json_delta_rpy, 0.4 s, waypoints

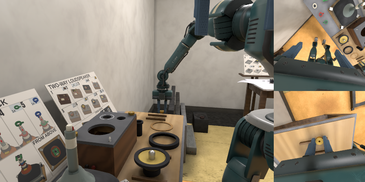R 89 -622 42, 1 1 -100, -81 58 0, 25. L 401 113 445, 0 0 -100, 0 -100 0, 110. Base. Camera 630 329 417, -36 -90 -23, -93 38 -1

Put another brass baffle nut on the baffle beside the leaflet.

{"right": {"position": {"x": 94.5, "y": 40.1, "z": 48.8}, "rotation": {"roll": -0.1, "pitch": -0.1, "yaw": 26.0}, "grip": 0.00}, "left": {"position": {"x": 0.3, "y": 0.3, "z": -0.1}}, "base": {"forward": 0.0, "left": 0.1, "turn_left": 0.0}}
